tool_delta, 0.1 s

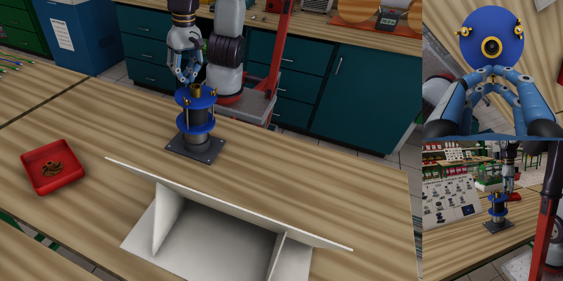R -63 378 711, 0 100 0, -83 0 -56, 0, tips 19 -5 146, 18 8 146, -18 4 145, -18 -5 145. Base. Camera 611, 2 66 75, 100 -3 0

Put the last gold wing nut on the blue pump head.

R499500504t500524485i500465477m500469479r500530480 B500500500
